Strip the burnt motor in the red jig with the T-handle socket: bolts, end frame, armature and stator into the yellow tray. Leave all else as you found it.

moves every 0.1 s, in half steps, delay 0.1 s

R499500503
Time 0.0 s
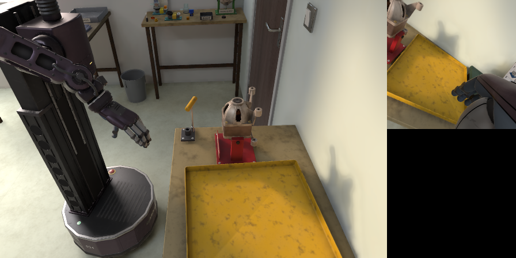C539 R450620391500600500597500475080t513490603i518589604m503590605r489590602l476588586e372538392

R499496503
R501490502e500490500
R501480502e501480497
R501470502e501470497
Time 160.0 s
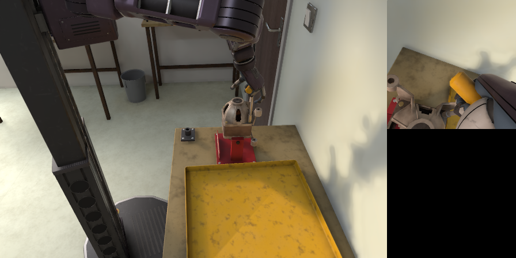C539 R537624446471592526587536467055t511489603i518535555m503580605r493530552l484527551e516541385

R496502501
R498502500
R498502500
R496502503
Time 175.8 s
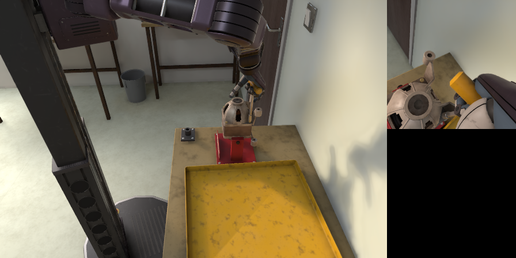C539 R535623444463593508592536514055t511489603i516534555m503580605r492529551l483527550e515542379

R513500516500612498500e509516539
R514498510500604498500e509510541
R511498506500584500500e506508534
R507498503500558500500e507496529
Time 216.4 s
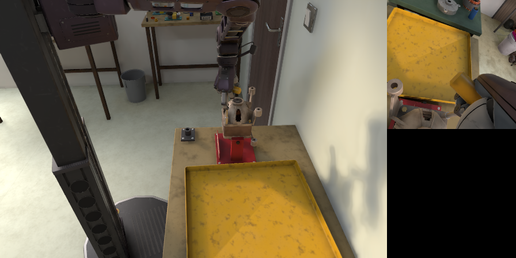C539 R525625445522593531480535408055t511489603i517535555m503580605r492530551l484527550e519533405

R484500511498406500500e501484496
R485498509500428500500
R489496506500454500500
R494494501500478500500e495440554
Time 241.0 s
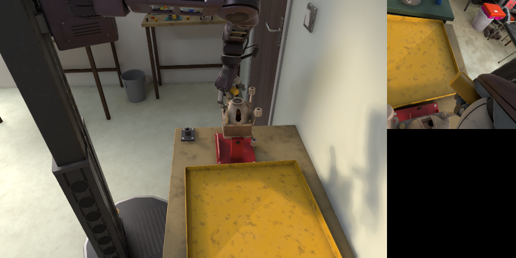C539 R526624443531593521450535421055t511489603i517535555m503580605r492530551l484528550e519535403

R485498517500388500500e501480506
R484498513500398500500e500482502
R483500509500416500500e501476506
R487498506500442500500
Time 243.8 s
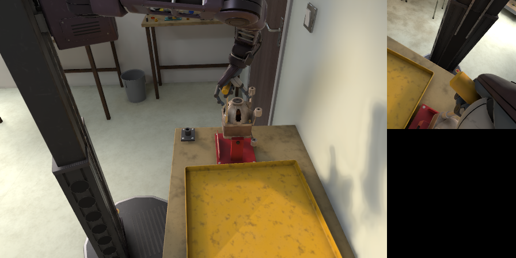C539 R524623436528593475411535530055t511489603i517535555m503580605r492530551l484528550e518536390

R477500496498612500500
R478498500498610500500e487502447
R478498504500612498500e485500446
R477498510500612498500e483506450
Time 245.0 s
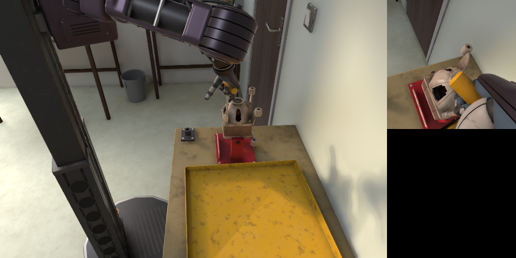C539 R514623443461592502588537530055t511489603i517535555m503580605r492530551l484528550e511548373

R511500518500612498500e516508546
R513500516500614498500e527482562
R516500511500612498500e531462572
R517498507500604498500e526456569
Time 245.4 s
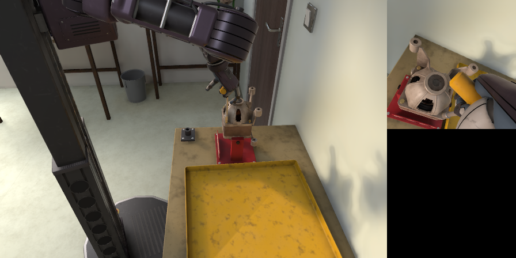C539 R517623447476592530582536455055t511489603i517535555m503580605r492530551l484528550e515546385

R515498504500590498500e515474552
R512498500500562500500e501510518
R506498499498530500500e496522499
hold
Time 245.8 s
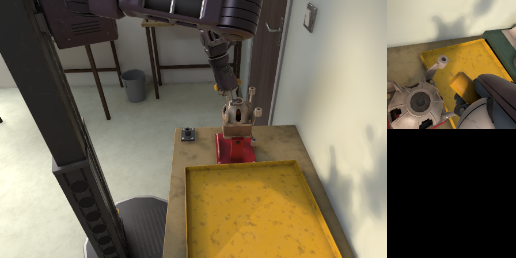C539 R521623448495592538545536418055t511489603i517535555m503580605r492530551l484528550e517545391

hold
R496500503500500500500
hold
hold
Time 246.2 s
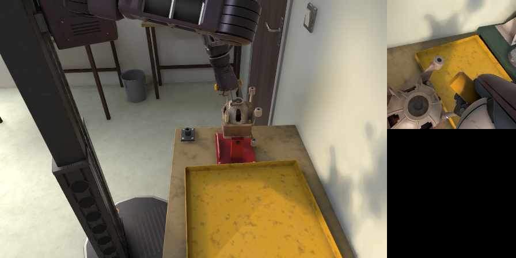C539 R521623447496593537544535417055t511489603i517535555m503580605r492530551l484528550e517545391

R498498502
R496498503500498500500
R492498503500486500500e503488504
R490498502500468500500e505476503
R486498500500440500500e504468489
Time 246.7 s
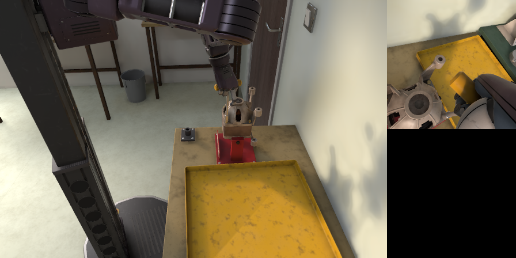C539 R521623448493593537550536421055t511489603i517535555m503580605r492530551l484528550e517543392

R482498499502416500500e499478470
R481496495502406500500
R482498491500408500500
R486498492500428500500
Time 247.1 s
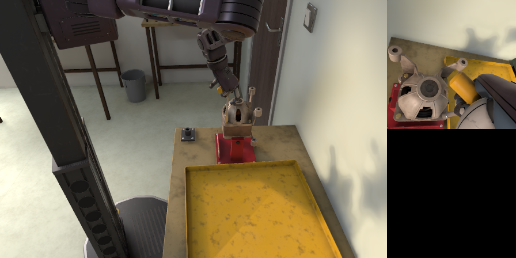C539 R517623447473592527586536464055t511489603i517535555m503580605r492530551l484528550e517539385

R491498497500454500500
R496498501500478500500
hold
hold
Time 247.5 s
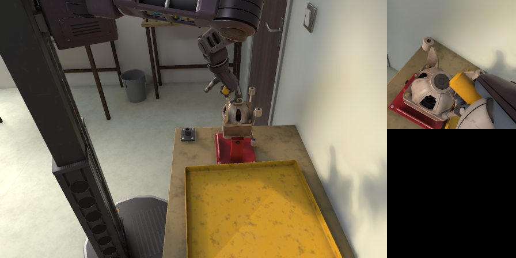C539 R515623445466592518593536491055t511489603i517535555m503580605r492530551l484528550e516537383

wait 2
R498500500
R498502500
R498506500
R496506501
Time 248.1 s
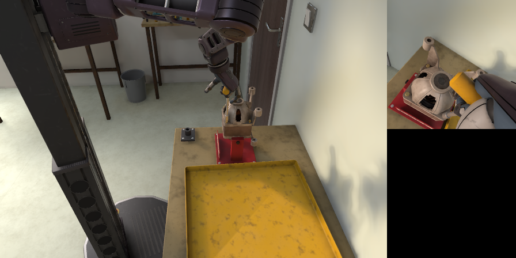C539 R515623445466592518593536491055t511489603i517535555m503580605r492530551l484528550e516538383

R496504501
R498500502500500498500
hold
hold
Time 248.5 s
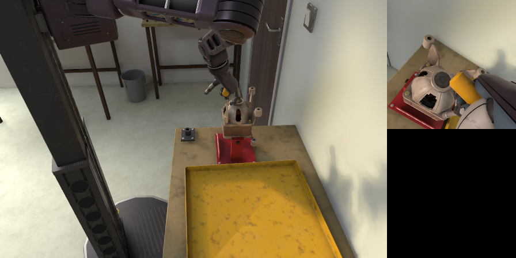C539 R515624445466592518593536491055t511489603i517535555m503580605r492530551l484528550e516539383

R496498499500486500500
R493498497500468500500e492508477
R492498491500440500500
R491500485500416500500e488498464
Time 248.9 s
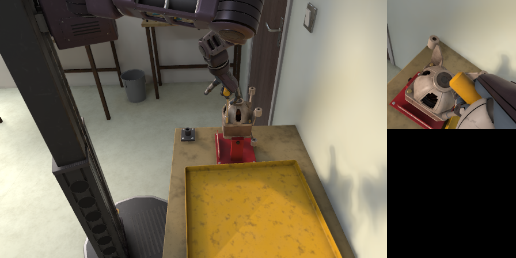C539 R515624444464592512593536507055t511489603i517535555m503580605r492530551l484528550e515539379

R493498483500400500500e494480475
R495498483500390500500e504456497
R499498484502392500500e512442524
R504498485502400500500
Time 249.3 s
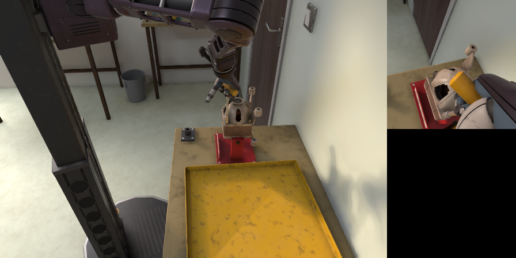C539 R514624439464592485564536568055t511489603i517535555m503580605r492530551l484528550e515531379

R508498488500410498500
R508498490500416498500i500501498r499502498e502508500
R507498491500420498500i500501497r499503497
R508498486500412500500i501502496
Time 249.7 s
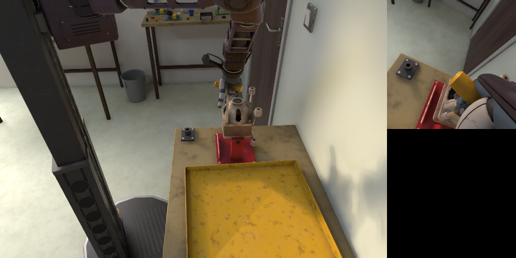C539 R516624436481592467510536593055t511489603i517534555m503580605r492530551l483528550e516530382

R513498492500398500500r499502496e491564483
R516498497500386500500i500502496e496562503
R520498497500382500500i500502496e505528530
R519498507500380500500i499502496r500503497e510506549
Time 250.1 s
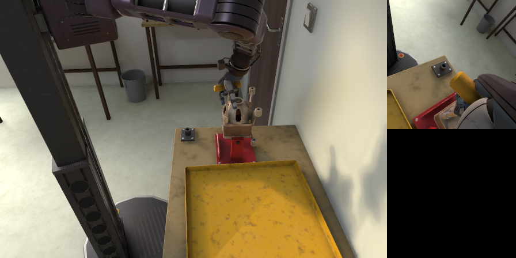C539 R521624434509593463443535574055t511489603i517534554m503580605r492529551l483527550e516539384

R516500511500382498500e511504553
R515498514500384498500e508500549
R513498516500382498500e509488553
R509498519502382500500e506484548
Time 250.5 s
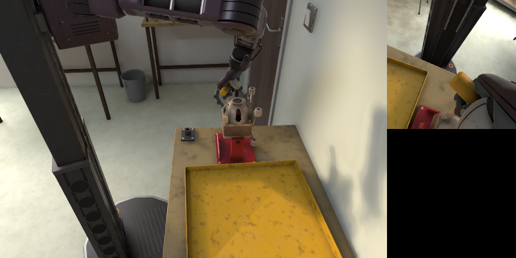C539 R525624437534593484407535505055t511489603i517534554m503580605r492529551l483527550e518539395

R504498522500382500500e505488540
R500498522500382500500e503484532
R496498521500384498500e503484528
R492496522500386500500e501482520
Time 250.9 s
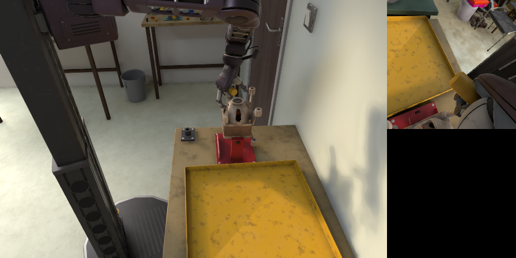C539 R527624442534593516436535432055t511489603i517534554m503580605r492529551l483527550e519536402

R487498520500384500500e502480510
R485498517502390500500e501478506
R482498513500398500500e500484500
R484498511500418500500e501472508
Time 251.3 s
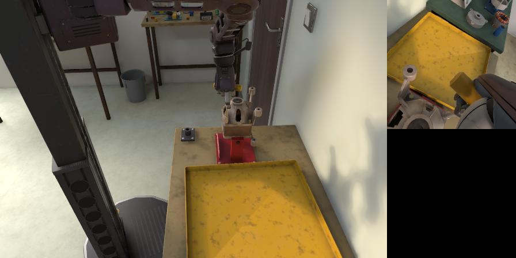C539 R524624447512592537508536407055t511489603i517534554m503580605r492529551l483527550e519532404

R487500506500442500500e498454535
R492496503500468500500e496448545
R496492503500488500500e496468525
R498490500e498486502
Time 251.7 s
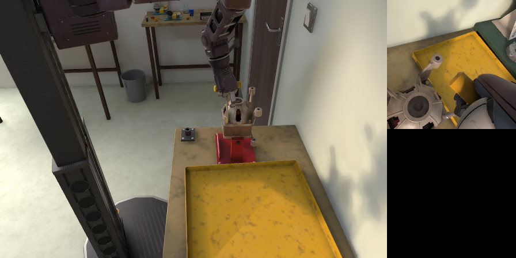C539 R521624448497592538542536416055t511489603i517534554m503580605r492529551l483527550e519523410

R498490498e499492496
Re500494498
hold
R496498503
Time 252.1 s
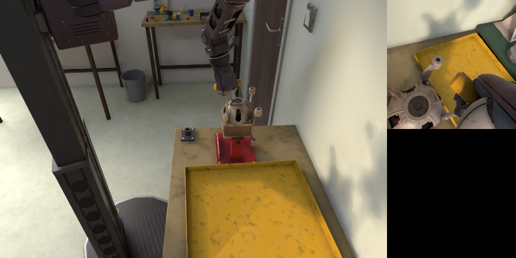C539 R521623447497592539542536417055t511489603i517534554m503580605r492529551l483527550e519522410

hold
hold
R500498500500514500500e502510489
R502498498500532500500e503524481
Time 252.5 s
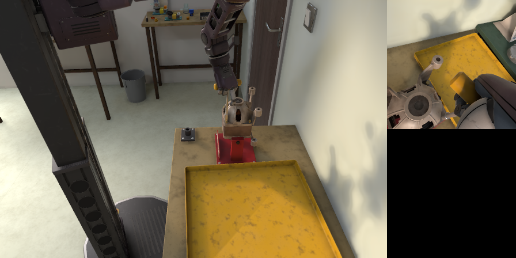C539 R521622448498592538541536416055t511489603i517534554m503580605r492529551l483527550e519523409

R506498497500558500500e503542473
R509498494498582500500
R510498490498600500500
R508500488500610500500
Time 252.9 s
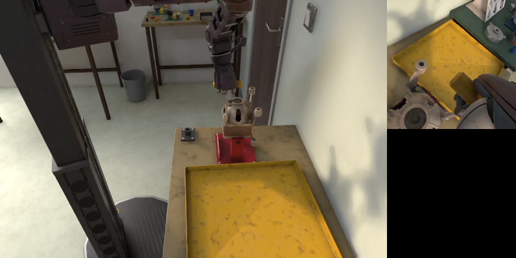C539 R524622446516593535496536407055t511489603i517534554m503580605r492529551l483527550e519530406

R504500485500614500500
R501500482498614500500e499516484
R499500480498614500500e499510480
R495498483500614500500e499508468
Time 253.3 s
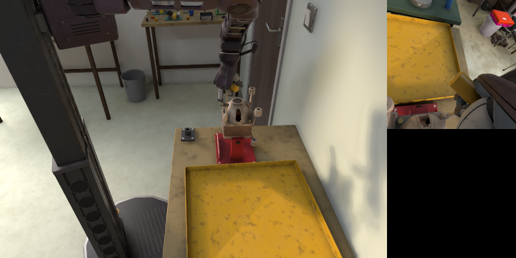C539 R526622442536593511427535441055t511489603i517534554m503580605r492529551l483527550e519533402

R491498483500616500500e497512458
R487498486500614500500e496506452
R483498487500614500500e496502454
R480500491500614500500e490506441
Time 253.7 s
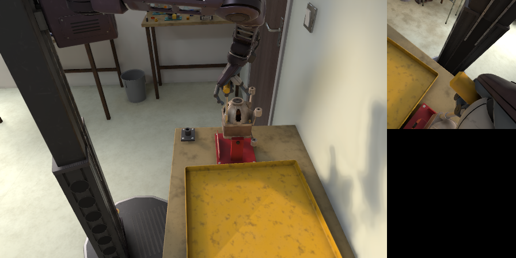C539 R524623437531593480408535517055t511489603i517534554m503580605r492529551l483527550e518535393

R479498496500614500500e488512439
R479498497500616500500e486502440
R478500500502614502500
R479498506502614500500e486496452
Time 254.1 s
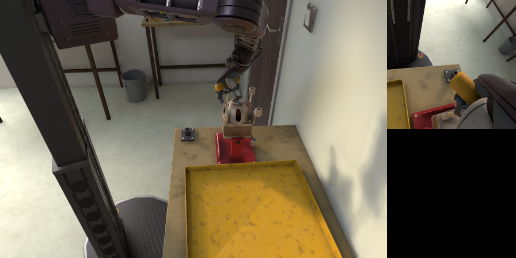C539 R520623435506593463452535580055t511489603i517534554m503580605r492529551l483527550e516536381

R479498510500614500500e484504454
R482498513500610500500e485508462
R486498515500606502500
R489498518502606500500
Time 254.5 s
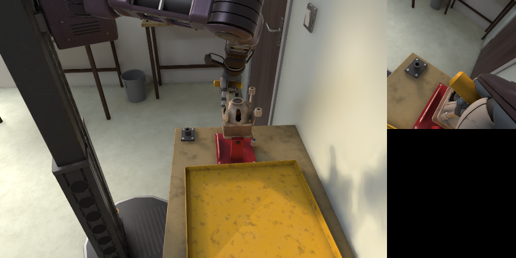C539 R515623437477593471525534590055t511489603i517534554m503580605r492529551l483527550e513537373

R493500519500610500500
R496500521500614500500
R501500520500610498500
R505498519500604498500e499536518
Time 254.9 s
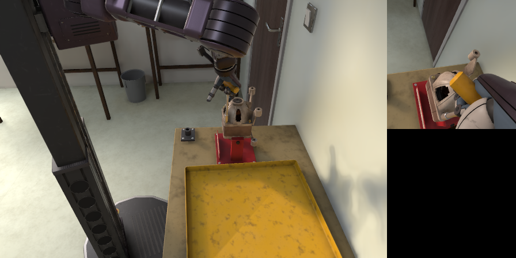C539 R514623442463593497583535544055t511489603i517534554m503580605r492529551l483527550e511546372

R505498515500582498500e504522522
R502500510500554500500e503514516
R501500506500530500500e501510508
hold
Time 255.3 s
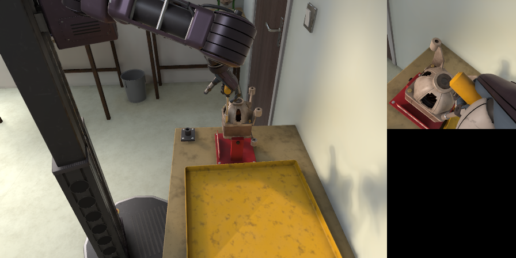C539 R515623445466593515594534497055t511489603i517534554m503580605r492529551l483527550e511550375

R498498500500502498500
hold
hold
hold
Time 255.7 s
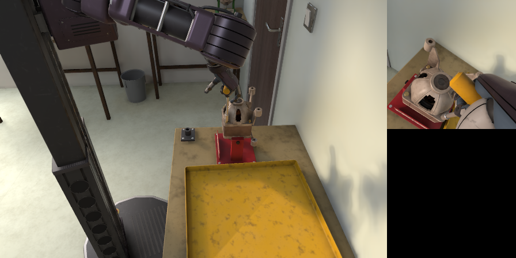C539 R515623445468593516594534494055t511489603i517534554m503580605r492529551l483527550e511550375

R498500502
R498502502
R496502501
R496504501
R498506500
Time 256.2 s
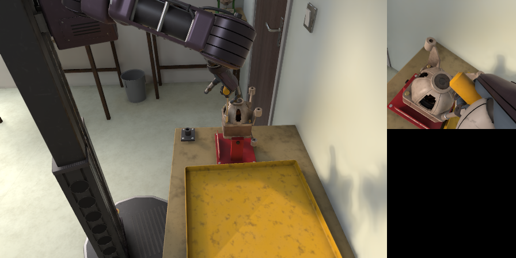C539 R515623445467593516594534494055t511489603i517534554m503580605r492529551l483527550e511550375

R498506502
hold
hold
R498498500500498500500
R496498499500486500500
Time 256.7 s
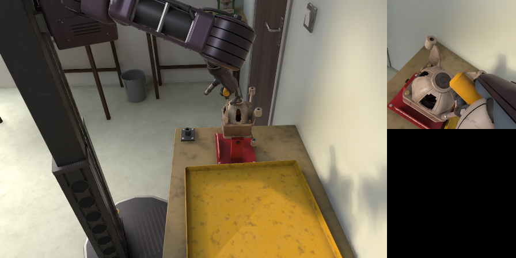C539 R515624445467593516594534494055t511489603i517534554m503580605r492529551l483527550e511551376

R495498497500470500500
R493498493500444500500e499476482
R492498489500420500500e501466480
R493498483500400500500e501460482
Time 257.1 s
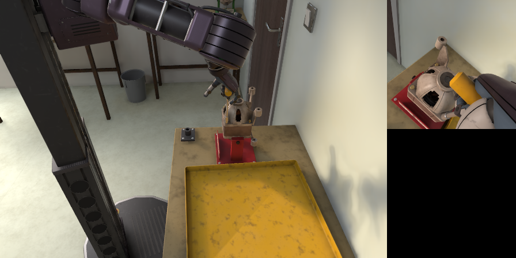C539 R514624443464593505591534524055t511489603i517534554m503580605r492529551l483527550e511547373

R495498483500390500500e505458491
R501498482500390500500e509458503
R503498483500394500500e513460516
R508498486502396500500e514468524
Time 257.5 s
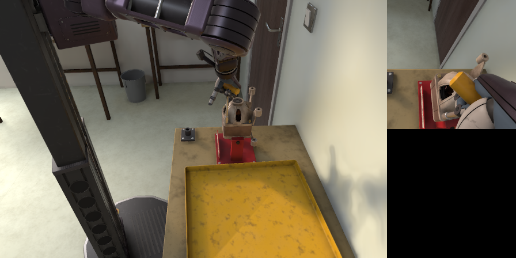C539 R514624438470593478548534581055t511489603i517534554m503580605r492529551l483527550e513538373

R510498488502396498500e507496517
R512498490500394498500e505514517
R513498492500390500500
R515498495500386500500
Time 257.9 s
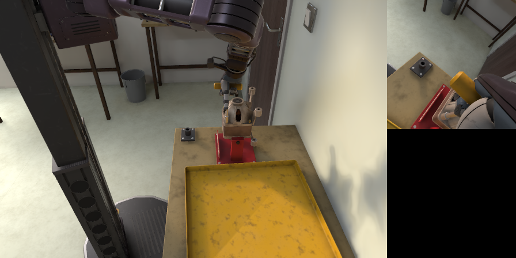C539 R518624435494593464478534592055t511489603i517534554m503580605r492529551l483527550e514539378

R516498501500384500500
R517498505500384500500e513504551
R516498509500384500500e511500553
R514498512500382498500e512492557
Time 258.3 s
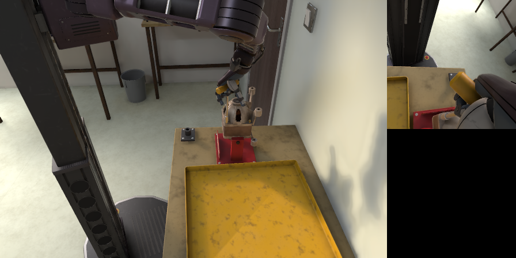C539 R523624435523593472417533544055t511489603i517534554m503580605r492529551l483527550e517540388

R513498516500384498500e509490553
R509498519500384498500e508488549
R505498519500386500500e505488542
R501496520500386500500e503484530
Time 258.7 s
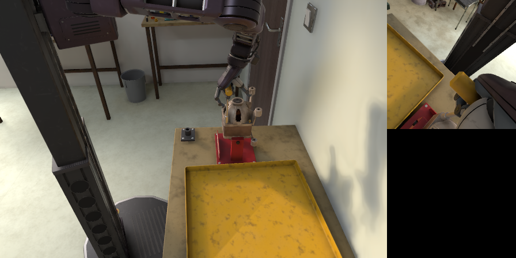C539 R526625439536593499412534466055t511489603i517534554m503580605r492529551l483527550e519538399

R498496523500384500500e502482524
R492498522500386500500e501484520
R487498520500386500500e500484514
R484500515500392500500e501482506
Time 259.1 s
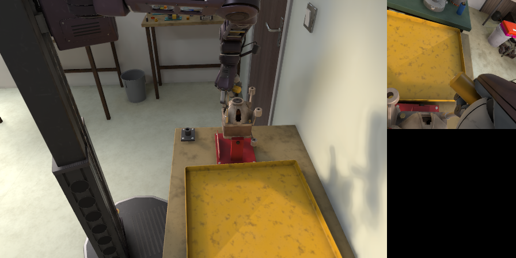C539 R526624444524593527468534412055t511489603i517534554m503580605r492529551l483527550e519535403

R482498513500400500500e502478498
R484498511502420500500e501470508
R487498508502444500500
R492496503500468500500e497450539
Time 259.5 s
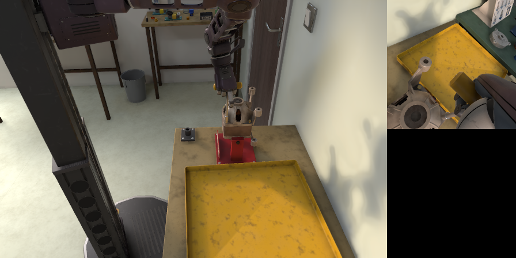C539 R522624447502593537530535411055t511489603i517534554m503580605r492529551l483527550e519530405

R496492501e496456537
R498490500e497474517
R498492500e499492504
R498492498e500496498
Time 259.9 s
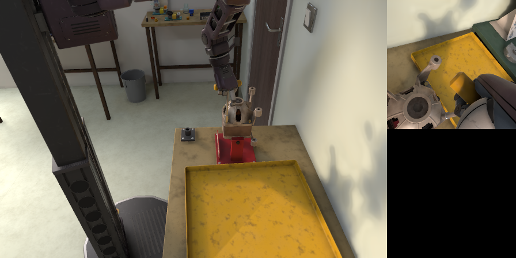C539 R522623447499593537539534414055t511489603i517534554m503580605r492529551l483527550e519523410

R498494500
hold
hold
hold
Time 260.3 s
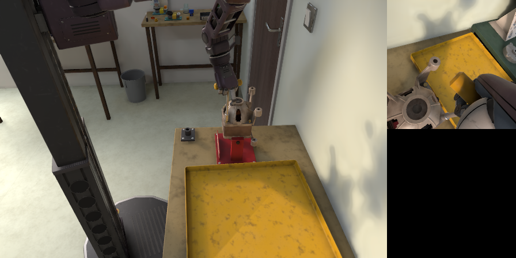C539 R522622447499593537538535414055t511489603i517534554m503580605r492529551l483527550e519523410

R498494500500510500500e501508492
R500488500500524500500e503514479
R504478497498544500500e503516471
R509468494498564500500e501504482
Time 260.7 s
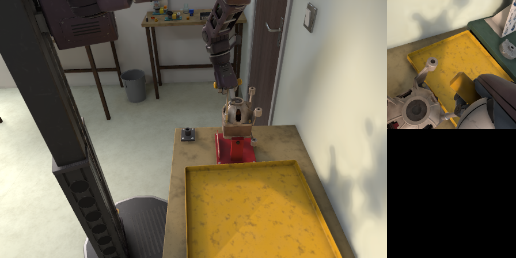C539 R522621447503593537527535410055t511489603i517534554m503580605r492529551l483527550e519525406

R508460490500586500500
R508454488500602500500
R504452489500610500500
R500456488498612500500e499486482
